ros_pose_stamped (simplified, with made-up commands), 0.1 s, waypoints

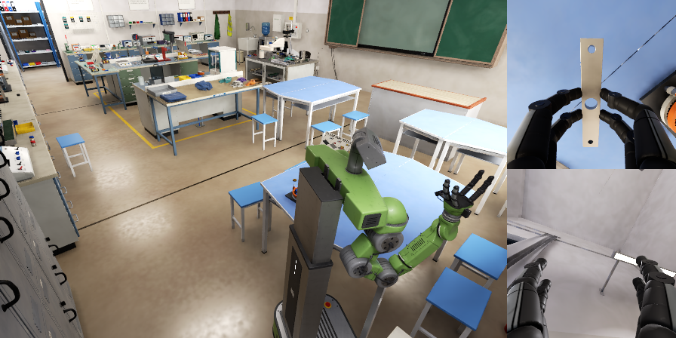R 325 -239 693, -9 -8 99, -99 -8 -9, 126, tips 18 -74 147, 18 74 147, -18 74 147, -18 -74 147. L 315 503 115, 1 -1 -100, -94 33 -1, 22, tips 19 18 146, 18 -20 146, -18 -19 146, -18 18 146. Base. Camera -581 -892 1233, 18 84 -51, 98 -20 0
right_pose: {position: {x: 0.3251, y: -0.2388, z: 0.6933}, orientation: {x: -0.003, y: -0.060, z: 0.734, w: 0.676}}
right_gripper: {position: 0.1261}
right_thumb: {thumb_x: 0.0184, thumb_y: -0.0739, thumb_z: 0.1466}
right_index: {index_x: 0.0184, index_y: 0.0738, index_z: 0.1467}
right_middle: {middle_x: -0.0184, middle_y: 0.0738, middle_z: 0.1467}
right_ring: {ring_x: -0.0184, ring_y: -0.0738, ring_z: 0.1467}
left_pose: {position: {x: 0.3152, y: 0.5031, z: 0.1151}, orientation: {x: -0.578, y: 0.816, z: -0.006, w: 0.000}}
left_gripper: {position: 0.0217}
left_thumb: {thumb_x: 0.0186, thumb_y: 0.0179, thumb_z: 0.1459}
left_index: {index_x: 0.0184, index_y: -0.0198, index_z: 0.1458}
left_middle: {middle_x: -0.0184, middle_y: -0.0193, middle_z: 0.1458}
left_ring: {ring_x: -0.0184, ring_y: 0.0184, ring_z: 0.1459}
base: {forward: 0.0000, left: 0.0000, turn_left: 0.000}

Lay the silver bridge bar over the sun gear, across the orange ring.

right_thumb: {thumb_x: 0.0184, thumb_y: -0.0738, thumb_z: 0.1467}
right_index: {index_x: 0.0184, index_y: 0.0736, index_z: 0.1467}
right_middle: {middle_x: -0.0184, middle_y: 0.0736, middle_z: 0.1467}
right_ring: {ring_x: -0.0184, ring_y: -0.0736, ring_z: 0.1467}
left_pose: {position: {x: 0.2491, y: 0.5781, z: 0.1351}, orientation: {x: -0.713, y: 0.701, z: 0.000, w: -0.002}}
left_gripper: {position: 0.0067}
left_thumb: {thumb_x: 0.0185, thumb_y: -0.0041, thumb_z: 0.1357}
left_index: {index_x: 0.0184, index_y: 0.0109, index_z: 0.1311}
left_middle: {middle_x: -0.0184, middle_y: 0.0123, middle_z: 0.1302}
left_ring: {ring_x: -0.0184, ring_y: -0.0128, ring_z: 0.1302}
base: {forward: -0.0002, left: -0.0001, turn_left: 0.000}
